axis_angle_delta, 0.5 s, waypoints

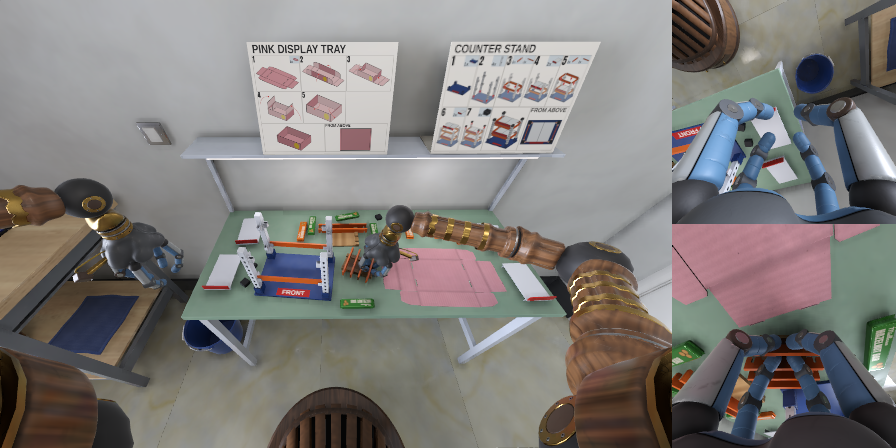R 600 -136 28, 6 17 -98, -42 90 13, 19, tips 0 -19 178, 19 -1 178, 0 19 178, -19 0 179. L 476 520 188, 0 0 -100, -42 91 0, 47, tips 0 33 179, 33 0 179, 0 -33 179, -33 0 179. Base. Head 0 46. Camera 116 1 766, 70 0 -72, 0 -100 0

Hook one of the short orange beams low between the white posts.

right position: 0.1 0.0 0.0; gripper: 0.9; thumb: 0.0 0.7 0.1; index: -0.8 0.1 0.1; middle: 0.0 -0.3 0.0; ring: 0.5 0.0 0.0
left position: 0.0 0.0 0.0; gripper: 4.7; thumb: 0.0 0.1 0.1; index: 0.0 0.0 0.0; middle: 0.0 0.0 0.0; ring: 0.0 0.0 0.0
base: 0.0 0.0 0.0
